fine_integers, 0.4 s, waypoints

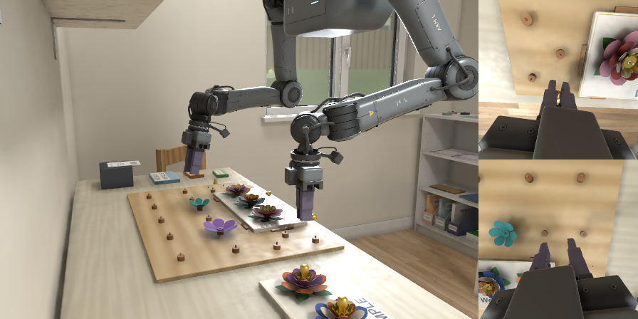R 371 -184 100, 23 5 -97, 19 -98 -1, 32. L 195 215 59, 0 0 -100, -13 -99 0, 10. Base. Camera 657 1014 381, -34 -92 -20, -94 35 -1
37063,-18414,9982,-30754,-2942,-3635,3238,19514,21528,5905,31333,-2034,-10,990,0,0,0

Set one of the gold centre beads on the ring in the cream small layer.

33847,-9687,12160,-26835,-3713,-8815,2761,21690,19211,9317,28651,-2107,5291,0,5,11,0
